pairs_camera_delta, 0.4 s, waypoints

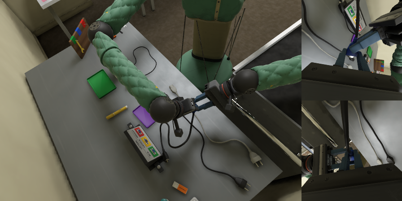R 177 34 793, 66 1 75, -70 38 61, 14. L 191 19 804, -71 41 57, -66 -67 -34, 33. Camera 885, -16 -46 -87

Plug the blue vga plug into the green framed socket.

R: position x=+0 y=+0 z=+0 rotation rx=-0.1 ry=+0.0 rz=+0.0 grip=-14 | L: position x=+0 y=+0 z=+0 rotation rx=+0.1 ry=+0.0 rz=+0.0 grip=+19
